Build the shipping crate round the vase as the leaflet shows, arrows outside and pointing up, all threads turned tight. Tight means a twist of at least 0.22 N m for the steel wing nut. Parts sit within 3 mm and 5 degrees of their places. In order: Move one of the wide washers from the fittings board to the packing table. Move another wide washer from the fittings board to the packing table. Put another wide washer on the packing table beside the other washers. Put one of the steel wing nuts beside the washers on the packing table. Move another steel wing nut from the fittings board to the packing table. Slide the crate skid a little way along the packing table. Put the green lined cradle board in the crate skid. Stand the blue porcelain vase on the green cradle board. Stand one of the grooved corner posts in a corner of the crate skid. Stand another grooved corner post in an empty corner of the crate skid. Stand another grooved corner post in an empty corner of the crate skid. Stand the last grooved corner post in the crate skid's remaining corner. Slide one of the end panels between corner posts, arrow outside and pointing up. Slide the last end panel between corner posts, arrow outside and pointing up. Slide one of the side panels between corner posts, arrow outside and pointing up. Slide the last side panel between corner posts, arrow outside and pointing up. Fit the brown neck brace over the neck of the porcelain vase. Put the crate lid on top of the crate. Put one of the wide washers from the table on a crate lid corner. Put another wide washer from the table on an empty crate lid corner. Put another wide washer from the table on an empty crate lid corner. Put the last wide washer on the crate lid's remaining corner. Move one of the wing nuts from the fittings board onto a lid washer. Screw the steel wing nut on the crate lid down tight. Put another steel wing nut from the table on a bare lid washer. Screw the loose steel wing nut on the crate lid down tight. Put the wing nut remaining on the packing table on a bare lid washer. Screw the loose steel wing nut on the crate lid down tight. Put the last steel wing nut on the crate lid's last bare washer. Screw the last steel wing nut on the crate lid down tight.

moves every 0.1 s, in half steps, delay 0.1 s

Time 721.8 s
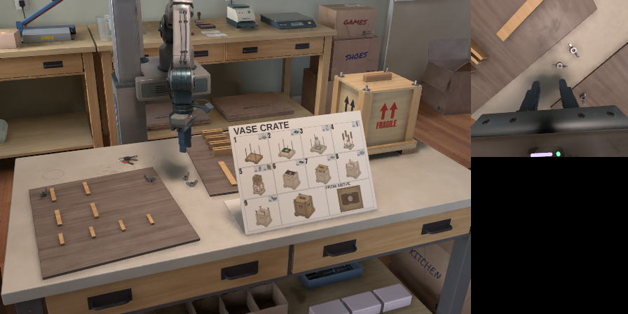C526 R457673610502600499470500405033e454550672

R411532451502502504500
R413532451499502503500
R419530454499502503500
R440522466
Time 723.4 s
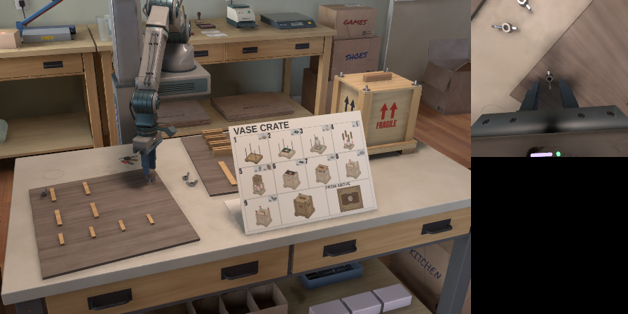C526 R434685597500600500468500405033e441566663

R500542500500498500500
R500532500
R500520500
R500510500
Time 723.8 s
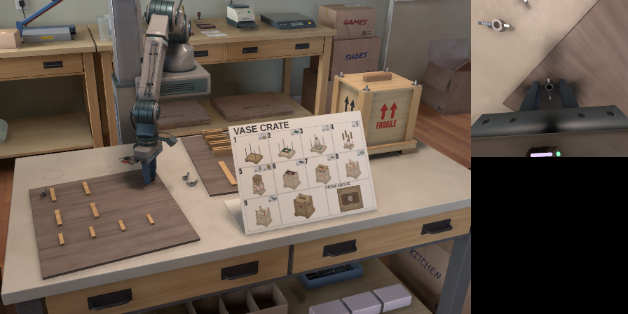C526 R434693597500600500470500405033e441572661

hold
hold
R500502500500500500467
hold
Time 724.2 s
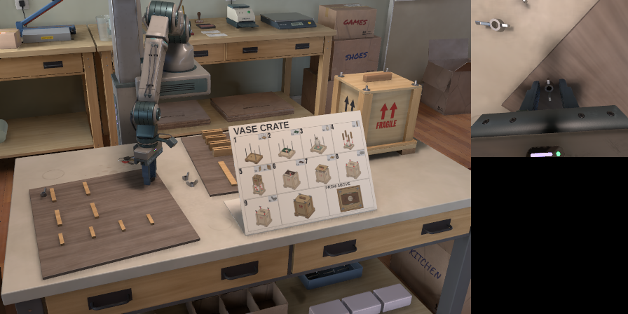C526 R434693597500600500470500405029e441573660

hold
hold
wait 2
R498490501
R501476502
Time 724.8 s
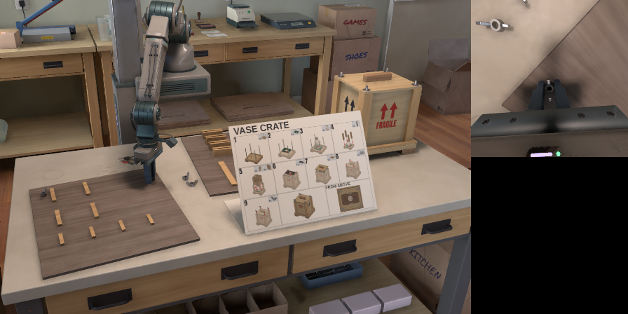C526 R434693597500600500470500405015e441572661

R510454506
R525438515
R546438527
R564446538
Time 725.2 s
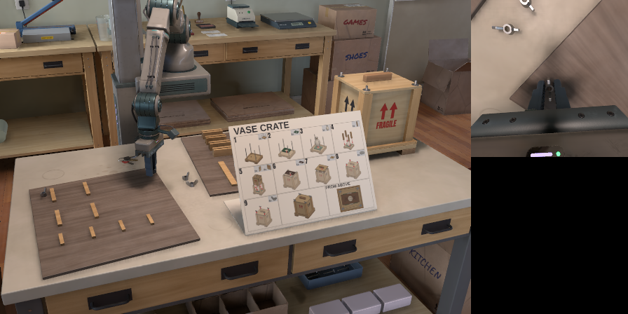C526 R436685599500600500470500405016e442565663

R579454545
R587460549
R588464551
R588466551
